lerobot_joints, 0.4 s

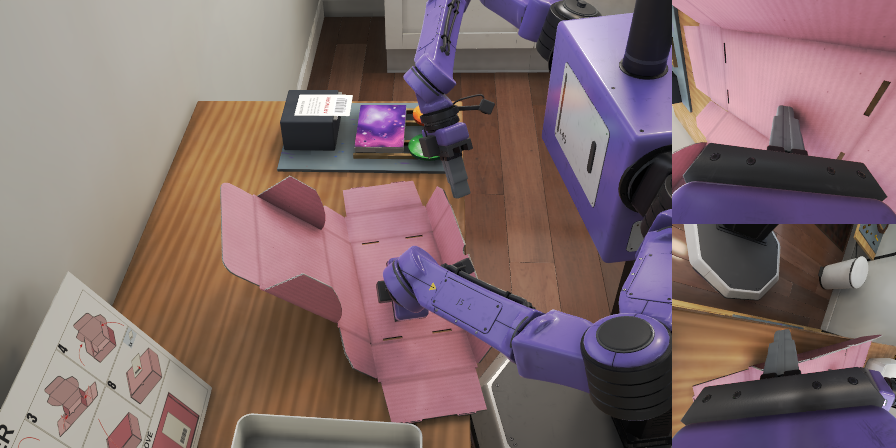R joints 103 69 69 141 -51 -67 63, 291 -101 59, -19 50 -84, -25 81 53, 0. L joints 102 58 62 119 -56 -49 60, 434 100 17, 2 -58 -81, -1 81 -58, 0. Torso joints 656. Base. Camera 555 937 980, -2 -73 -68, -99 9 -7
{"right_j1.pos": 103.0, "right_j2.pos": 69.4, "right_j3.pos": 69.0, "right_j4.pos": 141.1, "right_j5.pos": -51.5, "right_j6.pos": -67.4, "right_j7.pos": 62.8, "right_grip.pos": 0, "left_j1.pos": 102.3, "left_j2.pos": 58.2, "left_j3.pos": 61.8, "left_j4.pos": 118.8, "left_j5.pos": -55.9, "left_j6.pos": -48.8, "left_j7.pos": 59.7, "left_grip.pos": 0, "t1.pos": 656.1, "forward.pos": 0.0, "left.pos": 0.0, "turn_left.pos": 0.0}

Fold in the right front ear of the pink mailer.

{"right_j1.pos": 98.9, "right_j2.pos": 79.2, "right_j3.pos": 64.5, "right_j4.pos": 140.2, "right_j5.pos": -63.8, "right_j6.pos": -52.9, "right_j7.pos": 60.0, "right_grip.pos": 0, "left_j1.pos": 101.9, "left_j2.pos": 57.7, "left_j3.pos": 61.6, "left_j4.pos": 118.5, "left_j5.pos": -56.2, "left_j6.pos": -48.7, "left_j7.pos": 59.7, "left_grip.pos": 0, "t1.pos": 655.7, "forward.pos": 0.0, "left.pos": 0.0, "turn_left.pos": 0.0}
